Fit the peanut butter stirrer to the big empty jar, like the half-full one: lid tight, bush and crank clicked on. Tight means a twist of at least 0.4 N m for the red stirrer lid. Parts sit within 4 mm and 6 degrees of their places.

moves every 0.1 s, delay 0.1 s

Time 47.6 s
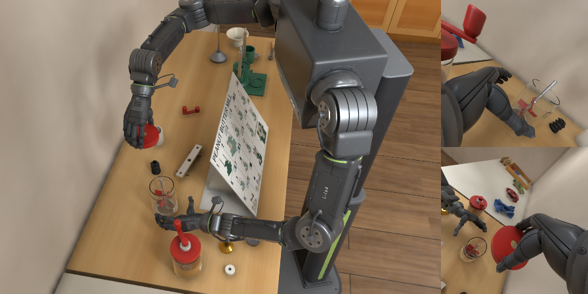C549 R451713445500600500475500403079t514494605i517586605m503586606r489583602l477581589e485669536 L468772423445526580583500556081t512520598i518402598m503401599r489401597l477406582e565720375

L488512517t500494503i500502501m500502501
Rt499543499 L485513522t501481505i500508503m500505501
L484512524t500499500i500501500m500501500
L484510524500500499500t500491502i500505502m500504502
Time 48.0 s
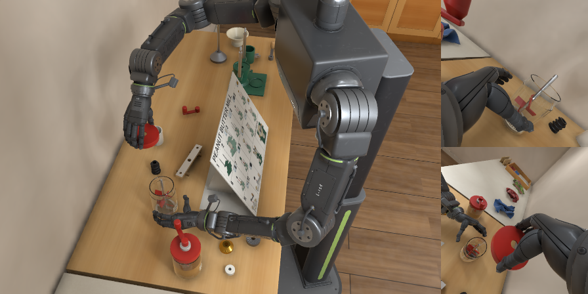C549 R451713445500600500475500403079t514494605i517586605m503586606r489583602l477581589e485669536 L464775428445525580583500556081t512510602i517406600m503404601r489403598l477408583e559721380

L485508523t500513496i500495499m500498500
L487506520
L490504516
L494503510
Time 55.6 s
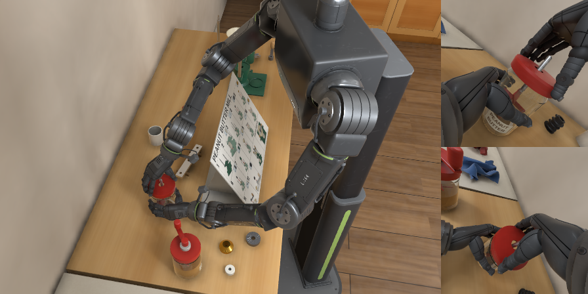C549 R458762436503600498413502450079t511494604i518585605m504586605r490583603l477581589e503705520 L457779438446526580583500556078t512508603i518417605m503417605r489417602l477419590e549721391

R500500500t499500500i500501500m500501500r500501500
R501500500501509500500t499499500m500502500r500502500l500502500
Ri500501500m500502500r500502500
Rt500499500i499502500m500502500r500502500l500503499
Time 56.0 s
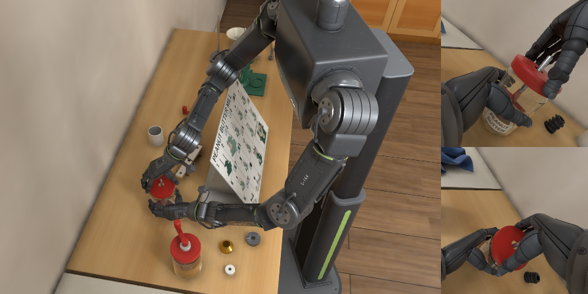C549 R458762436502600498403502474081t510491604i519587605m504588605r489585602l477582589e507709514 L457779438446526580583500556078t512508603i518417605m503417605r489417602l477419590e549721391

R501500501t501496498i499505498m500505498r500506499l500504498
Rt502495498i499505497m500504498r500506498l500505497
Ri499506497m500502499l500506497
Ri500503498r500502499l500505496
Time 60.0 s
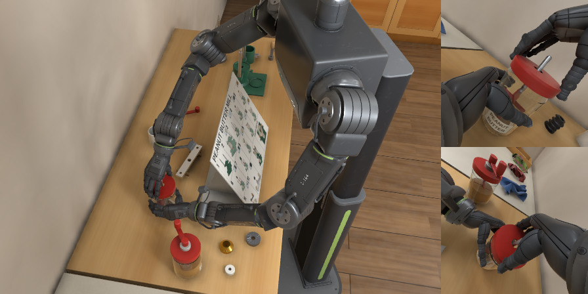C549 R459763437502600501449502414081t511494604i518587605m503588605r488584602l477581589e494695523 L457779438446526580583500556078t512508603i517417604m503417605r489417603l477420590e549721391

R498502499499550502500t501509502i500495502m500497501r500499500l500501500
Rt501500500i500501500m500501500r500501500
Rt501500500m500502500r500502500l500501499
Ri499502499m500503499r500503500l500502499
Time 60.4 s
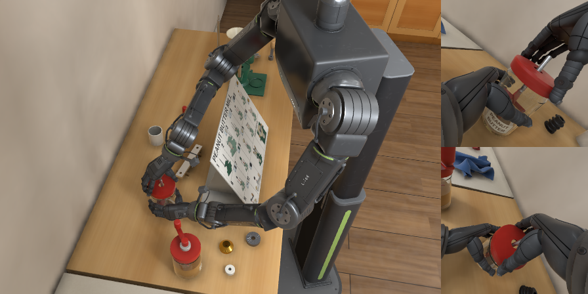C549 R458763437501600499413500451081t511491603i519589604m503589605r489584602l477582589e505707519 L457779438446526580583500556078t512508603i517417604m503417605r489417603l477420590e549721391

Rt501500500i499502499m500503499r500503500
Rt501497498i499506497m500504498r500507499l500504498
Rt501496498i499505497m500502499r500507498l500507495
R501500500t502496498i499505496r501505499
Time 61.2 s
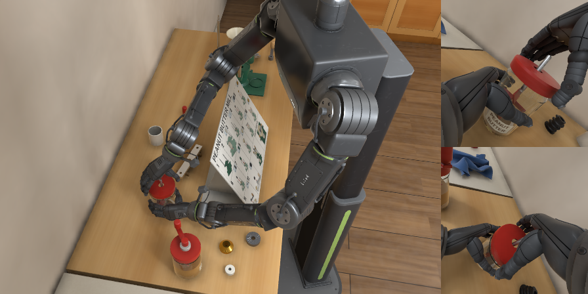C549 R458764437500600500414500450081t513485600i517596599m503594603r490595600l477592582e506707518 L457779438446526580583500556078t513508604i517417604m503417605r489417603l477420590e549721391

R503500502500439500500i500499501 Lt497463499i500522501l502509503
R501499503499434500500l500501500
R499498505499435499500
R496496505499437500500t500502501i500498501m500500501r500498501l500499501
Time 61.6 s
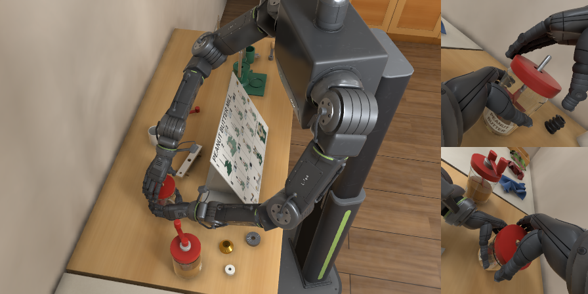C549 R460765437501600502462502408081t513483600i517596600m503596602r489597599l476594581e496697523 L457779438446526580583500556078t513508603i517417604m503417605r489417603l477420590e549721391

R496496503498436500500t500505502m501500500
R498495500497434499500t500501500m500499501
R501495498497445499500m500498501
R502496498497465499500t500499500
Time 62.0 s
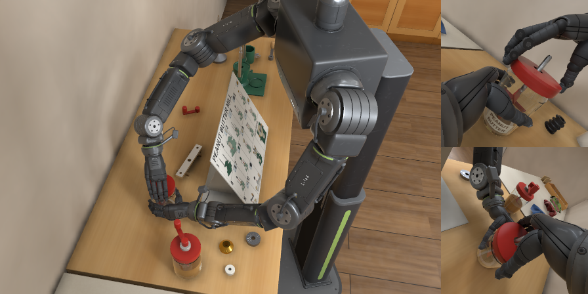C549 R458764439499600502531502405081t513486601i517594601m503595602r489595600l477593582e488689516 L457779438446526580583500556078t513508603i517417604m503417605r489417603l477420590e549721391

hold
Rm500499501r500499501l500497502
Rt500506502i500494503m500493502r500493502l500492505
Rt500511503i500489504m500488502r500488502l500489506
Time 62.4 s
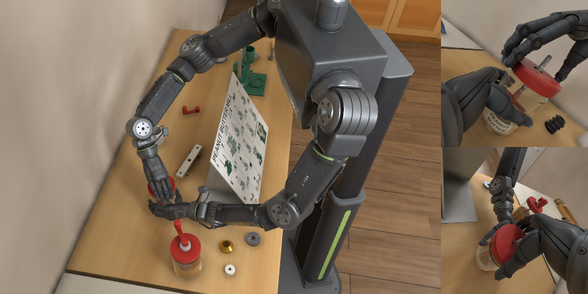C549 R458764438500600500550500414081t513485601i517594601m503593604r489594600l477591584e487690509 L457779438446526580583500556078t513508603i517417604m503417605r489417603l477420590e549721391

R501499500t500512503i500489503m500488501r500488501
Rt500505501i500492501m500499500
Rt500508502i500499501m500494501r500499500l500500501
Rt500526503i500491503m500490501r500497501
Rt501542500i500481503m500485500r501495501 Lt496463500r501510501l501509503
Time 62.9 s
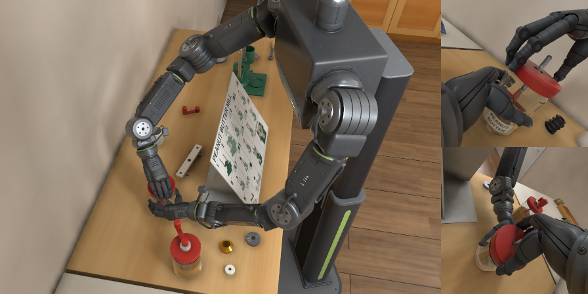C549 R458764438500600500550500414081t513491603i517586604m503587605r489583602l476582589e487690509 L457779438446526580583500556078t513508603i517417604m503417605r489417603l477420590e549721391

R501499500500501500500t501543499i499479503m500484500r501493501
R501500500500516500500t500547499i499474503m501479499l500498501
R501501499501537500500i499475502l500496502
R501501499501555500500e504495537
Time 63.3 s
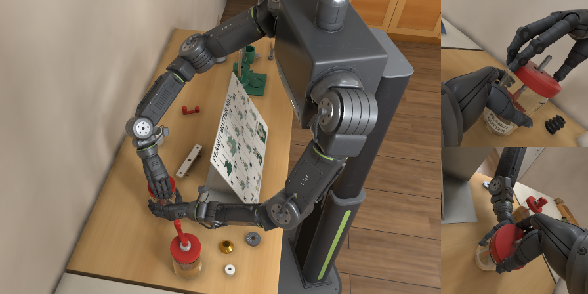C549 R458763438500600500550500413080t514493604i518586605m503586605r489583602l476582589e487690510 L457779438446526580583500556078t513508603i517417604m503417605r489417603l477420590e549721391

R502502499500562500500e509500535
R502502498498564500500e522518529
R502502497497565500500
R500501497498568501500
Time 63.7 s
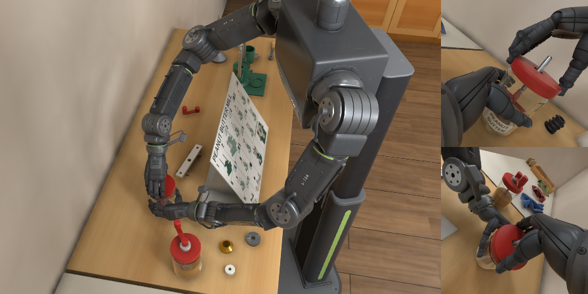C549 R459764438500600503488503401080t514492604i518585605m503586605r490583602l476578591e490690521 L457779438446526580583500556078t512508603i517417605m503417605r489417603l477420590e549721391

R499501498499570502500
R498501499499565502500
R498500500499545502500
R499500501499525502500
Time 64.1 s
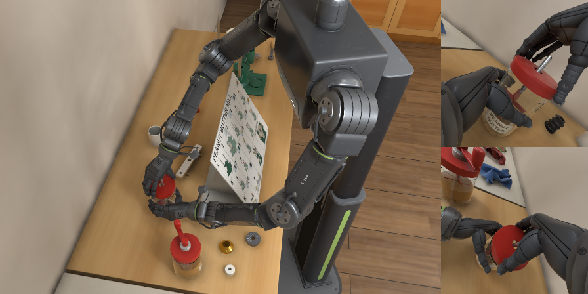C549 R458764437502600501425502434080t511492604i518584605m503586605r490583602l476578591e503704520 L457779438446526580583500556078t512508603i517417605m503417605r489417603l477420590e549721391

Rt504548499i498478502
hold
hold
Rt501541501i498481502m501483500r500495501
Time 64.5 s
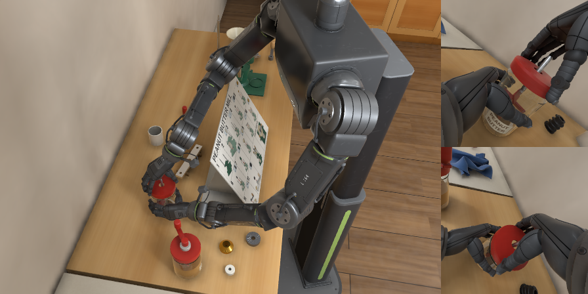C549 R458764437501600500412501452080t513492604i518584605m503586605r490582602l476578591e506708518 L457779438446526580583500556078t512508603i517418605m503417605r489417603l477420590e549721391

Rt499517503i499492502m500493501r500498500
Rt499500500i501500500m500501500r500501500 Lt498462500i500520502
R501500500t499499500i500501500m500501500r500501500l500501500
Rt500499500i500501500m500501500r500502500l500502499
Rt500499500i500501500m500502500r500502500l500503499
Rt500497499i500503499m500504499r500505500l500505498
Rt500496498i499505498m500505499r500508498l500508496
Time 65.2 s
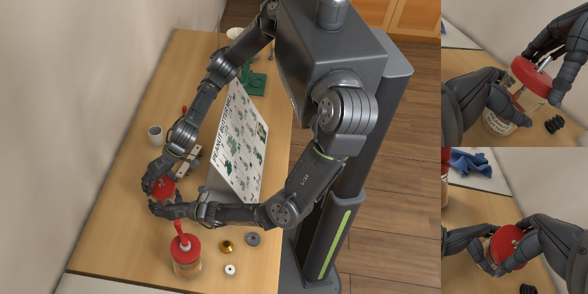C549 R458764437500600500412500452081t513488603i519588605m503588605r490585602l477578590e507708518 L457779438446526580583500556079t512508603i518417605m504417605r489417603l477420590e549721391

Rt500498498i499505497l500508496
Rt500500499i499502498r500504499
Ri500500499l500503498
Rt500501501l500503498
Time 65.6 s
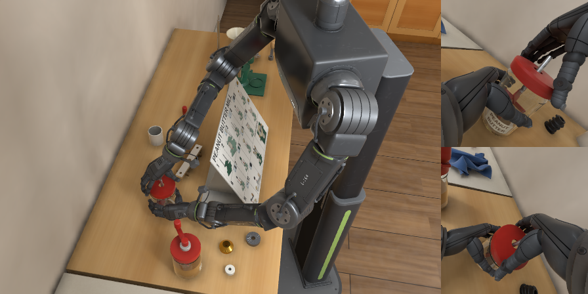C549 R458764437500600500412500452081t513485601i518592602m503593604r489593600l477587586e507708518 L457779438446526580583500556079t512508603i518417605m504417605r489417603l477420590e549721391

Ri500500501l500503498
hold
Lt499463500l500510503
Ri500499500
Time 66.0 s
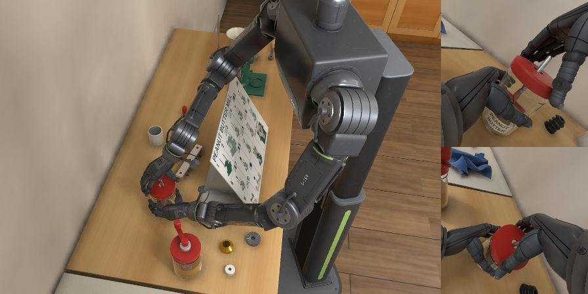C549 R458764437500600500412500452081t513486602i518593603m503593604r489593601l477590584e507708518 L457779438446526580583500556079t512508603i518417605m504417605r489417603l477420590e549721391

R501500500500499500500
R502500500500485500500t500497498i500504498m500503498r500503498l500503497 Li500520501l501508502
R502500501501466501500
R503500501501451501500i500503498r500503498
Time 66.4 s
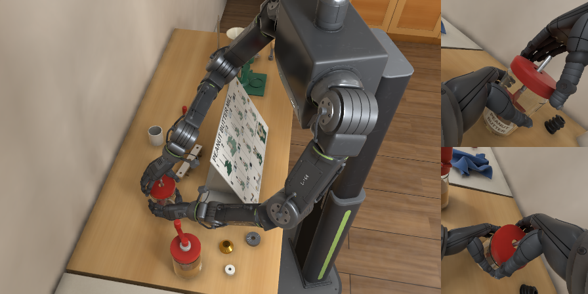C549 R458764437500600500414500450081t513486601i518593602m503594604r489594600l477591583e506708518 L457779438446526580583500556078t513508603i518417605m503417605r489417603l477421590e549721391

R503500502500443500500m500501499
R502499503499441499500l500501500
R500498504499441499500
R497497504499442500500
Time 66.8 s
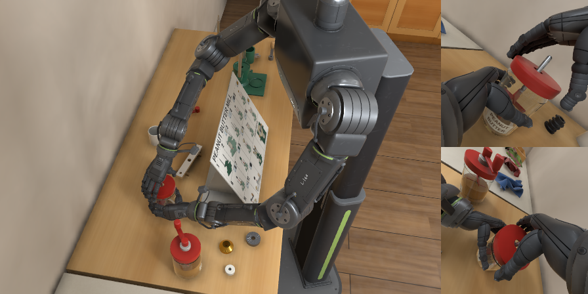C549 R459765437500600502456501410081t513484600i518596600m503596602r489597598l477594581e496697523 L457779438446526580583500556078t513508603i518417605m503417605r489417603l477420590e549721391

R497496502499441500500t499501501i500499501m500498501r500498501l500499501
R499496501499440500500t499504501m500499500l500498502
R501496499498441499500t500502501m500499501r500499501
R502496499498454499500i500498501r500499501
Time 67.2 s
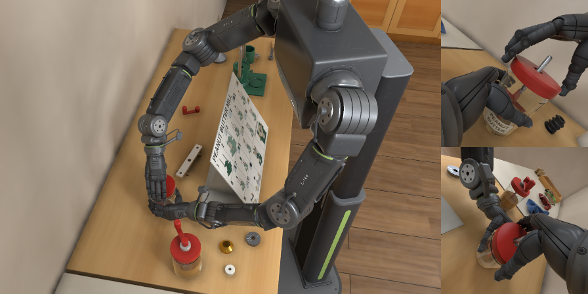C549 R458765438498600502519502402081t512485601i518595601m503595602r489595599l477593582e489690517 L457779438446526580583500556078t513508603i518417605m503417605r489417603l477420590e549721391

Rt500499500
Ri500499500
Rt500501500i500497501m500498501r500498501l500496503
Rt500507503i500493503m500492502r500492502l500492505
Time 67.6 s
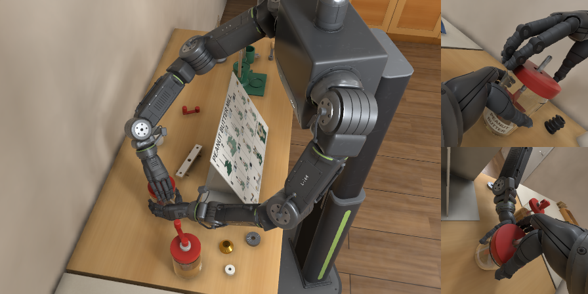C549 R458764438499600500556500417081t513485601i518593602m503595603r489594600l477592583e487690508 L457779438446526580583500556078t513508603i518417605m504417605r489417603l477420590e549721391

Rt500511503i500490503m500487502r500487502l500490506
Rt500510502i500490502m500489501l500495503
Rt500503501i500502500m500498501r500497500
Rt500518503i500496501m500495501r500501500
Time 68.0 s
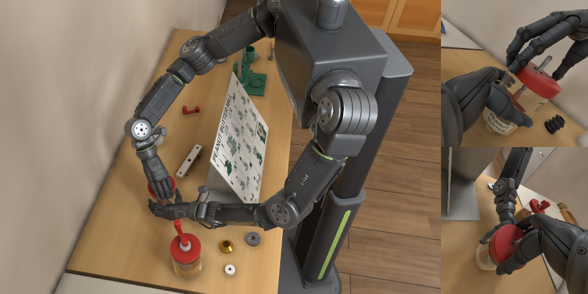C549 R458764438499600500556500417081t513491603i518586604m503586605r489582602l476583589e487690507 L457779438446526580583500556078t513508603i518417605m503417605r489417603l477420590e549721391

Rt501535502i499485503m500490501
R501500500t502542499i499479503m500486501r500497501l500501500
R501500499500501500500r500493501
R502501499500517500500t502545498i499473503m500479499l500496502
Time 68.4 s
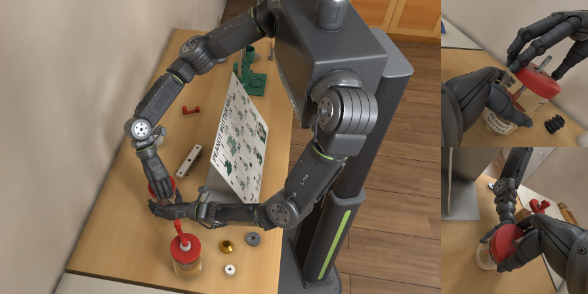C549 R458764438499600500556501417080t513494604i517587604m503587605r489584602l477583588e487690507 L457779438446526580583500556078t513508603i518417605m504417605r490417603l477420590e549721391

R502501498500539500500e504500531
R502502499500557500500t501546498
R502502499499564500500e508500540
R503502498498565500500e522518532
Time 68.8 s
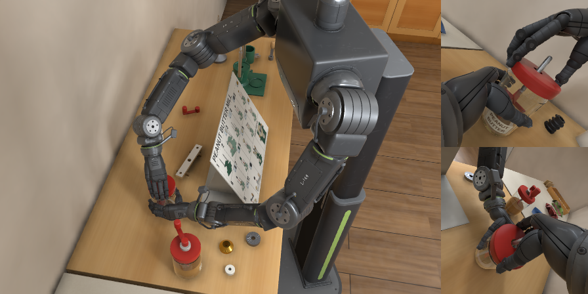C549 R458764438499600502518503402080t514493604i517586605m503586605r489582602l476579590e488690515 L457779438446526580583500556078t512508603i518417605m503417605r489417603l477420590e549721391

R503502497497565500500
R501502496497566501500
R499501497498569502500
R498501498498561502500t502527503i500487503m501490501r501497500
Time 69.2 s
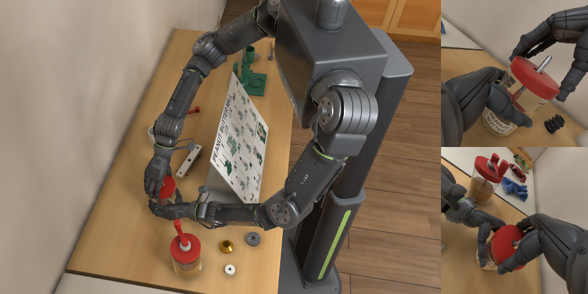C549 R459764437501600502450502413081t510492604i517585605m503586605r489582602l476579590e496697523 L457779438446526580583500556078t512508603i518417605m503417605r489417603l477420590e549721391

R499501499498543502500t501503501i500499500m500499500r500499500
R499501500t501500500i500501500m500501500r500501500l500501500
Rt501500500i499501500m499502500r500502500l500502499
Rt501500500i499502500m500502500r500503500l500503499
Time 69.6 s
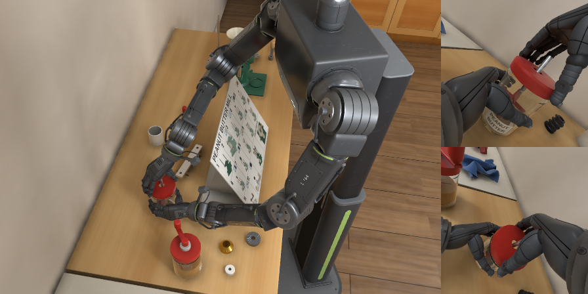C549 R458764437500600500417500444081t510489603i517588605m503587605r489583602l476579590e506707519 L457779438446526580583500556078t512508603i518417605m503417605r489417603l477420590e549721391

Rt501499500i500501500m500502500r500503500
Rt502496498i500505497m500505498r500508499l499508496
Rt503496498m500504499l500509495
Rt502499499r500505498
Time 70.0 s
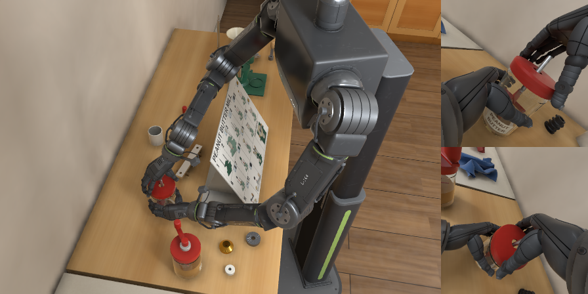C549 R458764437499600500416499445081t512486602i517591603m503591604r489590602l476585587e507708519 L457779438446526580583500556078t513508603i518417605m503417605r489417603l477420590e549721391

Ri500501500
Rl500502498
Ri500499501r501501500
Rl500501499
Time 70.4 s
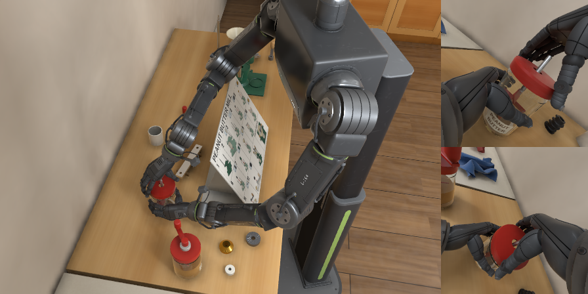C549 R458764437499600500416499445081t513486602i517593602m503593604r489593600l477590584e507708519 L457779438446526580583500556078t513508603i518417605m503417605r489417603l477420590e549721391

hold
R502499500501490500500t500496498i501503498m501504498r500503498
R503500500501469500500l500503498
R503500501501449500500m500503498
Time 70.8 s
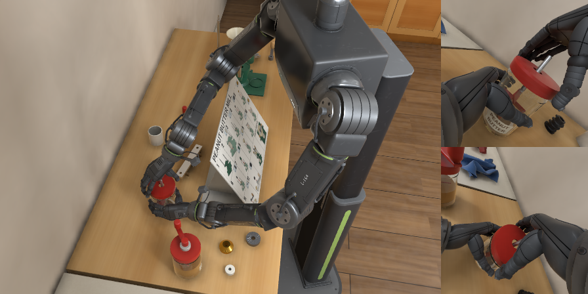C549 R458764437499600500419500441081t513484600i518594602m503595603r490595599l477589585e506708519 L457779438446526580583500556078t513508603i518417605m503417605r489417603l477420590e549721391

R503500503500437499500i500501499l500503498
R500498505500434499500l499503498
R498497505499435500500l499503498
R496497504499436500500t500502501r500498501l499500500
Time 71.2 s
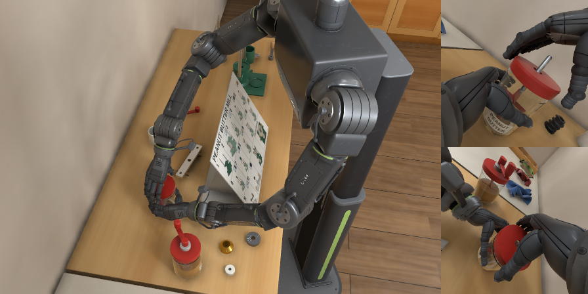C549 R459765437500600502474502404081t513483600i518595600m503596601r490596598l477592583e495696522 L457779438446526580583500556078t513508603i518417605m503417605r489417603l477420590e549721391

R498496502498434499500t500508502i500497501m500498500
R500496500498436499500t500502501i500498501m500498501
R502496498497453498500t500506502i500498501
R502497498t500515503i500494502m500496501
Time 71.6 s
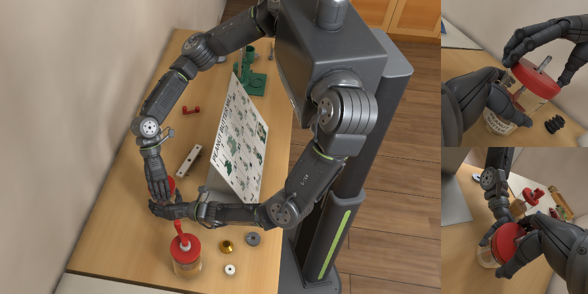C549 R458765439498600501543502410081t513487601i518594601m503595602r490594599l476592583e489691513 L457779438446526580583500556078t513508603i518417605m503417605r489417603l477420590e549721391

Rt500498500i500500501m500500501
Rt500501500i499500500m500499500r500496503l500497502
Rt500514502i500494502m500496501
Rt501535502i500482504m500489502r500495502l500496503
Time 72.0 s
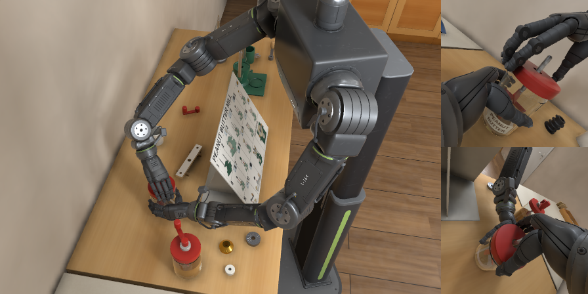C549 R458764438500600499555500417081t513491603i517592602m503593603r490593601l476590584e488691507 L457779438446526580583500556078t513508603i518417605m504417605r490417603l477420590e549721391

Rt501539499i500480503m500488502
R502499499500504500500t501537499
R502500499500519500500t502543499i499476505m501486502r500495500l501496502
R503500498500536500500r500494500
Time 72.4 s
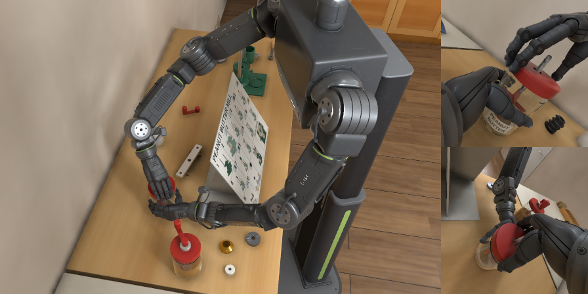C549 R458764438500600500554500416080t512496604i518588603m503589604r490588602l476587586e488691507 L457779438446526580583500556078t513508603i518417605m504417605r490417603l477420590e549721391

R502501498500549500500t502541499i498477504r500496500
R502502498499550500500t502543498i498474504r500494501l500499501e505497533
R502501498499537500500
hold
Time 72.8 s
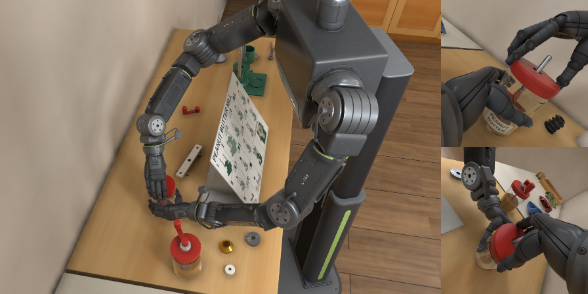C549 R458764438499600501508501400081t513494605i518588605m504588605r489584602l477584588e489691517 L457779438446526580583500556078t513508603i518417605m503417605r489417603l477420590e549721391

R502502499499508500500
hold
R502502499
Rt502545499i498477504m500488501
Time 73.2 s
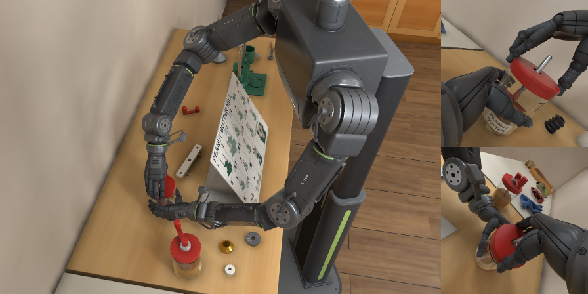C549 R458764438500600500496500400081t513494604i518588605m503588605r489584602l477582589e489690520 L457779438446526580583500556078t513508603i518417605m503417605r489417603l477420590e549721391

hold
R501502498500505500500 Li499519501m500514500l502509503
R501502499500511500500
R501502499500517500500
R502502499500520500500
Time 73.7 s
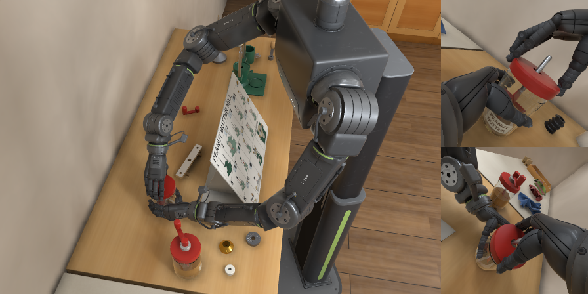C549 R458764438500600501490501400081t513493604i518588605m503587605r489583603l477582589e490690521 L457779438446526580583500556078t512508603i517417604m503417606r489417603l477420590e549721391

R502502499500521501500 Ll501510503
R501502499500522501500
R501502499499522501500t505545499m500489501r501497500
R500502499499523500500
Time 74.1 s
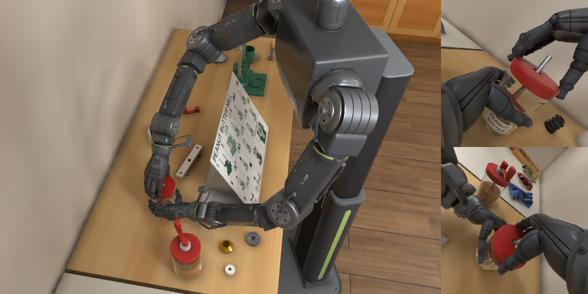C549 R459764437500600501468501405081t510493604i518587605m504587605r489584603l477582589e492691523 L457779438446526580583500556078t512508603i517417604m503417606r489417603l477420590e549721391

R500502499499523500500t508546499i497478503
R499502499500523500500t510546499m499489500r500495501
R500502499500521501500
R499502499500517501500t512546499
